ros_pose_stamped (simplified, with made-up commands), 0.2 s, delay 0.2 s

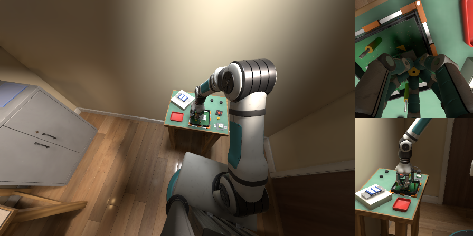R 525 226 51, 0 0 -100, 93 37 0, 13, tips 0 -14 146, 14 -5 146, 8 12 146, -9 12 146, -14 -5 146. Camera 7 209 834, 48 16 -86, 31 -95 0
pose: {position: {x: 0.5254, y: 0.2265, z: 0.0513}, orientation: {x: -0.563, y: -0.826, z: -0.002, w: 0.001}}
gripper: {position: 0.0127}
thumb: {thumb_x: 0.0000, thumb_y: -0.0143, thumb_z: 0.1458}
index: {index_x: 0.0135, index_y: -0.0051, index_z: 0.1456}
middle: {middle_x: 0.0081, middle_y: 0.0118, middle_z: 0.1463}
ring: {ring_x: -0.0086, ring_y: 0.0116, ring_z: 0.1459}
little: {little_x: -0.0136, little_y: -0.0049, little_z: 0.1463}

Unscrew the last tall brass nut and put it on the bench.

pose: {position: {x: 0.5256, y: 0.2264, z: 0.0514}, orientation: {x: -0.167, y: -0.986, z: 0.000, w: 0.002}}
gripper: {position: 0.0001}
thumb: {thumb_x: 0.0000, thumb_y: -0.0075, thumb_z: 0.1421}
index: {index_x: 0.0041, index_y: -0.0013, index_z: 0.1402}
middle: {middle_x: 0.0020, middle_y: 0.0027, middle_z: 0.1398}
ring: {ring_x: -0.0024, ring_y: 0.0027, ring_z: 0.1399}
little: {little_x: -0.0024, little_y: 0.0007, little_z: 0.1393}
